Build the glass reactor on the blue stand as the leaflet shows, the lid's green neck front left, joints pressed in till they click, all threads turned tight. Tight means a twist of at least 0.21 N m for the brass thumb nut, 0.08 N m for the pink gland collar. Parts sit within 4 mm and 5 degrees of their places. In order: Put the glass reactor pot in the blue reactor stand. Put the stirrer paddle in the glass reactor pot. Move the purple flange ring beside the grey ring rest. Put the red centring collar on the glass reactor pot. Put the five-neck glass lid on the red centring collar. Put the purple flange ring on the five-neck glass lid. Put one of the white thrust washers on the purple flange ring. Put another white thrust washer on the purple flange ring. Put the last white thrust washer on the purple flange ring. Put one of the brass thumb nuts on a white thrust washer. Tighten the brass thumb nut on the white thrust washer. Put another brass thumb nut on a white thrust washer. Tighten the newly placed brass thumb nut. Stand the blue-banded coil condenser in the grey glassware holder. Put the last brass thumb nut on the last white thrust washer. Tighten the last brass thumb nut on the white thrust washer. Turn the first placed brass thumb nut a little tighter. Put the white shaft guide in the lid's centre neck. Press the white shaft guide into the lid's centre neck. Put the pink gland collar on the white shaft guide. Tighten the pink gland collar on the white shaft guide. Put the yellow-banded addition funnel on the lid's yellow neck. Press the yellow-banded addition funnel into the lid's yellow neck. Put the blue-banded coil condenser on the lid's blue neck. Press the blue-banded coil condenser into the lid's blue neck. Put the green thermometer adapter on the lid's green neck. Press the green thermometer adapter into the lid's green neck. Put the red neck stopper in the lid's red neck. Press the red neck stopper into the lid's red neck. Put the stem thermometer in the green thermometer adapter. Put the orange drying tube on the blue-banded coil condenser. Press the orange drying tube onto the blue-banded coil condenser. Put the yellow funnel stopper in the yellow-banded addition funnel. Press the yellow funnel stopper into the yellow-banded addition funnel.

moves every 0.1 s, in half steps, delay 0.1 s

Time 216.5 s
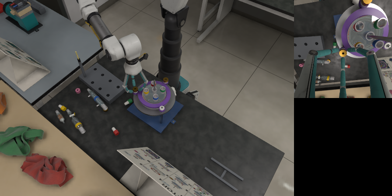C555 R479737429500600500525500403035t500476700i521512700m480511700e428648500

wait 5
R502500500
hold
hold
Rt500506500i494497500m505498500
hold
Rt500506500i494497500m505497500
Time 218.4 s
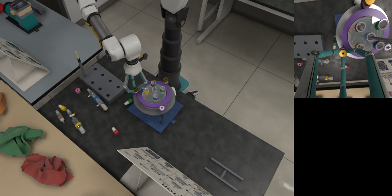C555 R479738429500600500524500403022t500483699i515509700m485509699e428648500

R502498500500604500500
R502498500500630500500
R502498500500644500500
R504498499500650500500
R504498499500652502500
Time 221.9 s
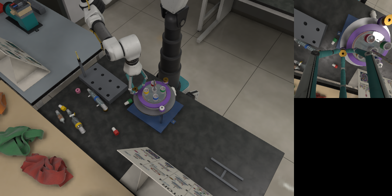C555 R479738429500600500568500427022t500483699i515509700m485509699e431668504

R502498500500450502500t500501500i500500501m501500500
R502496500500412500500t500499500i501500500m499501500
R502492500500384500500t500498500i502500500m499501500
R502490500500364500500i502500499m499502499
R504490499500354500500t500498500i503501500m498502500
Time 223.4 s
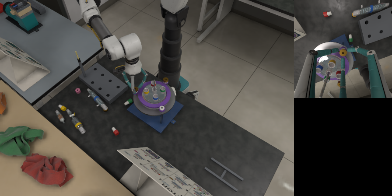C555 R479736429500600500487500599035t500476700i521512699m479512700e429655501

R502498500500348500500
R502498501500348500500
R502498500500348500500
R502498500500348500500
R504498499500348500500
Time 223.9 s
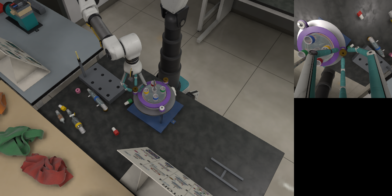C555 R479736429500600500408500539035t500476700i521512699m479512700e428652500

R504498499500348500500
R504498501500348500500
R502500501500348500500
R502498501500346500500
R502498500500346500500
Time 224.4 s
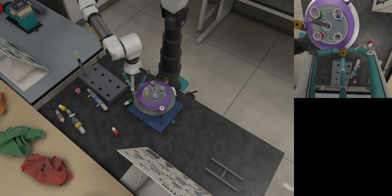C555 R479737429500600500419500441035t500476700i521512699m479512700e428649500

R502500500500348500500
R502504500500352500500
R502506500500370502500
R502508500500396502500
R504506499500434500500
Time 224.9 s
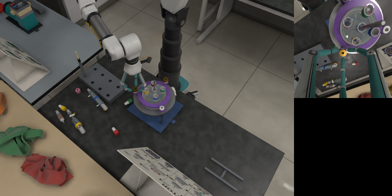C555 R479737429500600500504500400035t500476700i521512699m479512700e428648500

R504504501500464500500
R502500501
hold
hold
hold
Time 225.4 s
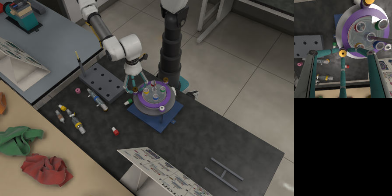C555 R479738429500600500526500404035t500476700i520512699m479512700e428648500

Rt500504500i498499500m503499500
Rt500506500i496498500m505498500
Rt500506500
Rt500506500i496498500m504497500
Rt500501500i496497500m504497500
Rt500503499i498499499m502498499
Rt500508497i492495497m509495497
Rt500515495i485491494m515491494
R504498499500504500500t500517494i481489492m519489492
R504498499500524500500
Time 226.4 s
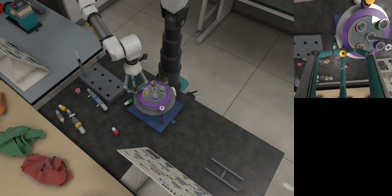C555 R479738429500600500526500403023t500483699i516509699m485509699e428648500

R504496499500550500500m518488493
R504496499500586500500i481490493
R504496499500616500500
R504498499500638500500
R504498499500648502500
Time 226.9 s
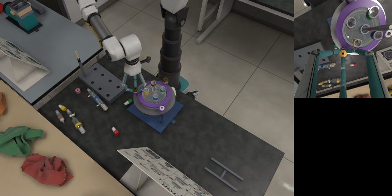C555 R479738429500600500479500402022t500483699i515509699m485509699e428649500

R504496499500652502500e502518501
R504496499500652502500
R504498499498652500500
R502498500498652500500
R502498500498652500500
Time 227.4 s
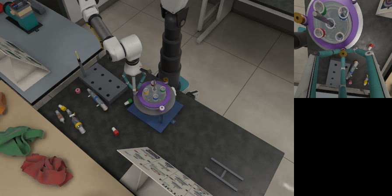C555 R479738429500600500406500467022t500483699i515509699m485509699e429652500

R502498500500652502500
R502498500500654502500
R502498500500654502500
R502498500500654500500
R502498500500652500500
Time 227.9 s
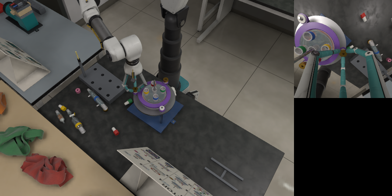C555 R479738429499600501424499564022t500483699i515509699m485509699e429655500

R502498500499652502500
R502498500499652502500
R502498501500652502500
R502498501500652500500t500515495i482489493m519488492
R502498501500654500500
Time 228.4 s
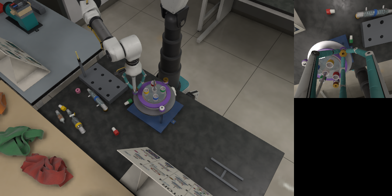C555 R479738428500600501516499599022t500483699i515509699m485509699e429658501

R504498501500654502500
R504498501500654502500
R504498499500652502500
R504496501500652500500
R504498501500652500500
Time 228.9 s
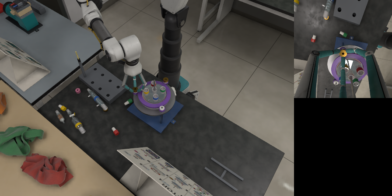C555 R479738428500600501593500536022t500483699i516509699m486509699e430662502

R504498501500652500500e506532509
R504498501500648502500
R504498501500630502500
R504496499500604502500
R504496499500568500500
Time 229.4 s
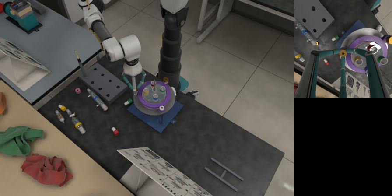C555 R479738429500600500582500443022t500483699i515509699m485509699e431668503

hold
hold
hold
hold
hold
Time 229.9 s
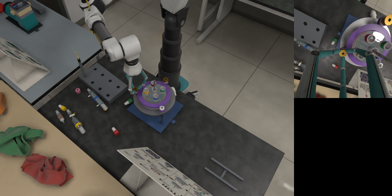C555 R479738429500600500568500426022t500483699i515509699m485509699e432669504

R504498499500478500500t500511497i486492495m514491495
R504496499500450500500t500504499i495497499m505497499
R504494499500412502500t500499500i501500500m500501500
R504492499500382502500t500499500i502500500m500502500
R502490500500362500500t500499500i502501500m499502500
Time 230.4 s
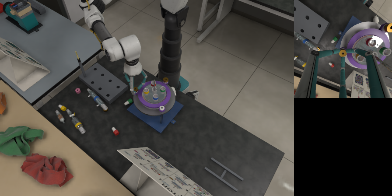C555 R479738429500600500586500449025t500481700i516510699m484509700e431666503

R502490500500354500500t500499500i502501500m498501500
R502492500500350500500t500497500i503502500m497502500
R502494501500348500500i502501500
R502496501500348500500i502501500m498501500
R502498500500348500500
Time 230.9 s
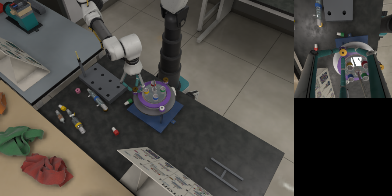C555 R479737428500600500590500545032t500477700i520511699m481512700e430660502

R502500501500348500500t500499500m499500500
R502498500500348500500
R502498501502348500500
R502498500502348500500
R502498500500346500500
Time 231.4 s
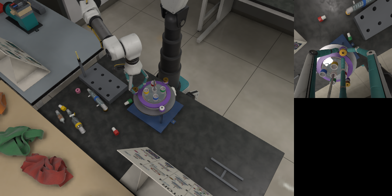C555 R479737429500600500508500600034t500476700i520512699m480512700e429656501

R504498499500346500500
R502498501500348500500
R502498500500348500500
R502498500502348500500
R502498500502348500500
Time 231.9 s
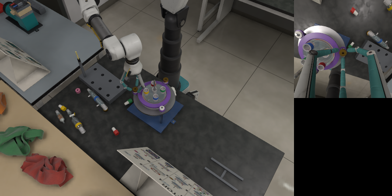C555 R479737428499600500418499557034t500476700i520512699m480512700e429653500

R502498500502348500500
R502498500500348498500
R504498501500346498500
R502500501500346500500
R502498501500348500500
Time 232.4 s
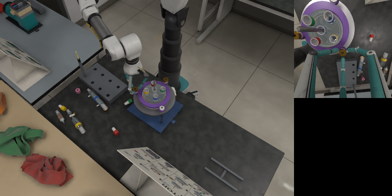C555 R479737428500600500409500459034t500476700i520512699m480512700e428650500

R502498500502348500500
R504500499502348500500
R502502500502352500500
R502506500500370500500
R502508500500396500500
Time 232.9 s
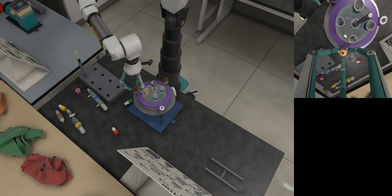C555 R479737428500600501488500401034t500476700i520512699m480512700e429648499

R504506501500432500500
hold
hold
hold
hold
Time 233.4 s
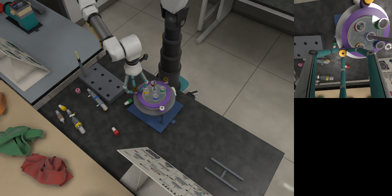C555 R479738429500600500526500403034t500476700i520512699m480512700e429648499

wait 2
Rt500504500i498499500m503498500
Rt500506500i496498500m505497500
Rt500506500
Rt500506500i496498500m505497500
Rt500501499i496498500m501500499
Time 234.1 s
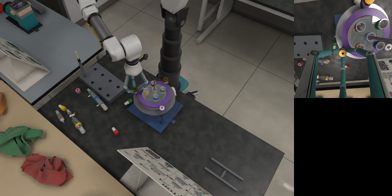C555 R479738429500600500526500403025t500481700i517510700m484510700e429648499

Rt500502499i500499500m502499499
Rt500508497i493495497m509494496
Rt500514496i487492495m516490495
R502498500500504500500m515491495
R502498500500524500500
R502498500500548500500
R502498500500586500500
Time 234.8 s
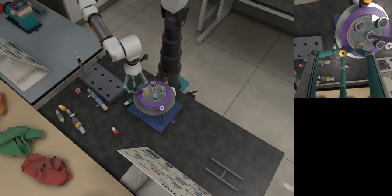C555 R479738429500600500516500401023t500482699i516509699m485509699e429648499

R502498500500616500500
R504498499500638500500i486494495m512490495
R504498499500646500500
R504498499500650500500
R502498500500652500500e499518504
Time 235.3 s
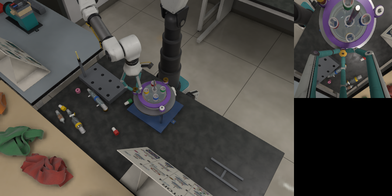C555 R479738429500600500434501425023t500482699i516508699m485509699e428650500

R502498500500652502500t500513496i484494495m514489494
R502498500500654502500t500515495i482493494m516487493
R502498500500654502500t500516495i480491493m518486493
R502498500498654500500t500514496i484493494m516488494
R502498500498652500500t500515495i483492494m517488493
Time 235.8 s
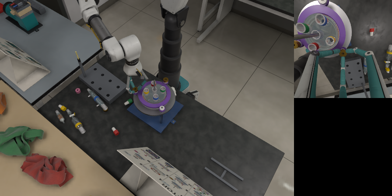C555 R479738429500600500402500518022t500483699i515509699m485509700e428653500

R502498500498652500500t500516495i482491493m519487492
R502500500500652500500
R502500500500652500500
R502498500500654500500
R502498500500654500500e505524503
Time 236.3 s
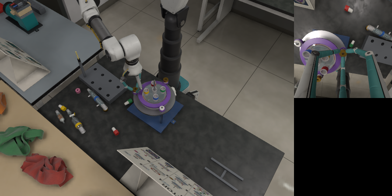C555 R479738429500600499465501594022t500483699i515509699m485509700e428656501

R502498500500654500500
R504498499500652500500
R502498500500652502500
R504500499500652502500
R504500499500652500500
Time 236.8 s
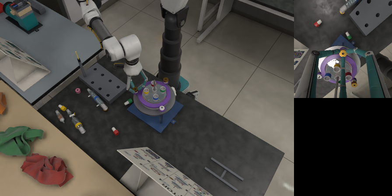C555 R479738428500600499563501578022t500483699i515510699m485509700e429660502

R504498499500652500500t500513496i484491494m516487493
R502498500500652500500t500514495i482490493m518486492
R502498500500654500500t500510497i486493495m512489495
R504498499500654500500t500511497i485493495m513489495
R504500499500650500500i486494495m512489495
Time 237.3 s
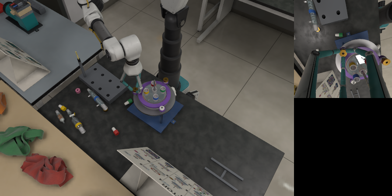C555 R479738429500600500599500485022t500483699i516509699m485509699e431665503

R504498499500630500500t500512496i483493494m514488494
R502500500500604500500t500511497i486494495m512489495
R502498500500566500500t500512497i485493495m513489495
Rt500514496i483492494m515488494
Rt500511497i486494495m512490495
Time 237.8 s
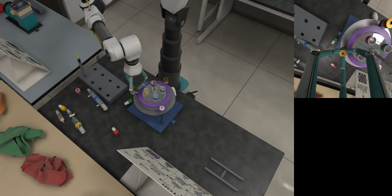C555 R479738429500600500569500428022t500483700i516509699m485509699e432669504

hold
R504498499500502500500
hold
hold
R502498500500478500500t500509498i489496497m509492497
R502498500500450500500t500503499i496498499m503497499
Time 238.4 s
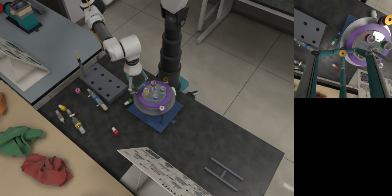C555 R479738429500600500568500427023t500482700i516509699m485509699e432669504

R502496500500414500500t500499500i501500500m500501500
R502494500500384500500t500499500i502500500m500501500
R502490500500364500500t500498500i502500500m499502500
R502490500500354500500t500498500i502500500m498502500
R504492501500350500500t500496500i504502500m496503500
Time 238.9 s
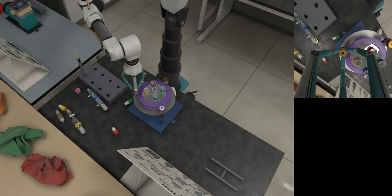C555 R479738428500600500599500484028t500480700i518511699m483510700e430664503

R502494501500350500500
R504498501500350500500i501501500
R502498500500350500500
R502498501500350500500
R502498500500350500500
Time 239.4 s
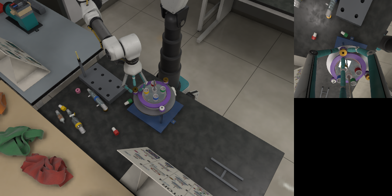C555 R479737429500600500566500576035t500476700i520512699m480512700e429659502

R502498500500348500500
R504498499500348500500
R504498499500348500500
R504498501500350500500
R502498501500350500500
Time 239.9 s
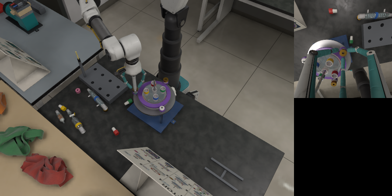C555 R479737428500600500469500595035t500476700i520512699m480512700e429655501

R502498500500350500500
R502498500500350500500
R502498500500348500500
R502500501500348500500
R502502500500352500500
